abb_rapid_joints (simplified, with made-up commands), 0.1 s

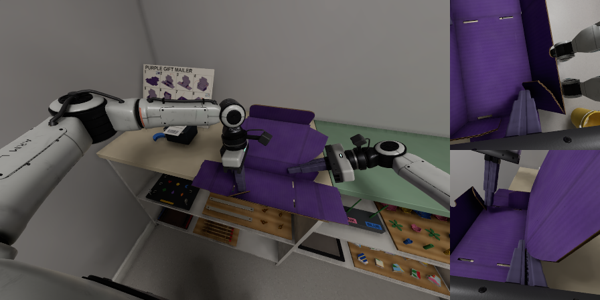R joints 65 40 -71 62 132 -69 -85, 569 -123 906, 1 86 -51, 100 -2 0, 2. L joints 90 26 -95 91 101 -78 -28, 448 42 898, -12 -20 -97, -99 4 12, 0. Torso joints 353. Base. Head 15 42. Camera 150 21 1329, 72 19 -67, 26 -97 0
T_ROB_R: MoveAbsJ [65.2,40.1,-70.8,62.0,131.5,-69.0,-84.7], v10, fine, tool0;
T_ROB_R: g_MoveTo 2.4;
T_ROB_L: MoveAbsJ [89.6,25.8,-94.6,91.2,101.1,-77.7,-27.7], v10, fine, tool0;
T_ROB_L: g_MoveTo 0.0;
Set_torso [353.1];
Set_base [0.0,0.0,0.0];
Set_head [15.0,41.9];

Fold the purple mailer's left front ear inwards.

T_ROB_R: MoveAbsJ [64.9,40.2,-70.8,62.3,131.5,-68.6,-84.8], v30, fine, tool0;
T_ROB_R: g_MoveTo 0.3;
T_ROB_L: MoveAbsJ [91.0,30.1,-95.6,93.3,98.7,-75.9,-29.6], v300, fine, tool0;
Set_base [0.1,0.0,0.0];
Set_head [14.9,41.9];
